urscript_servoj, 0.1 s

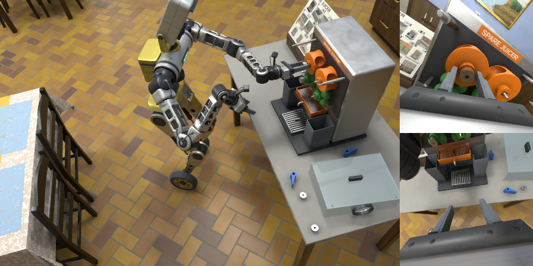R joints 46 42 -14 118 66 -100 9, 480 -214 337, 54 36 -76, 56 -83 0, 60. L joints 74 -6 -68 55 -25 -85 100, 693 49 385, 87 49 -1, 46 -82 34, 42. Torso joints 408. Base. Camera 668 -1230 1538, -25 55 -80, 96 26 -12
servoj([0.8086, 0.7265, -0.2462, 2.0665, 1.1437, -1.7503, 0.1537]) # right
rq_move(116) # right
servoj([1.2966, -0.1032, -1.1821, 0.9600, -0.4449, -1.4802, 1.7537]) # left
rq_move(157) # left
set_torso([0.408])
set_base([0.000, 0.000, 0.0000])

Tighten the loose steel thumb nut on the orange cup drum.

servoj([1.2458, -0.1277, -1.0812, 0.9597, -0.5518, -1.4552, 2.1558]) # left
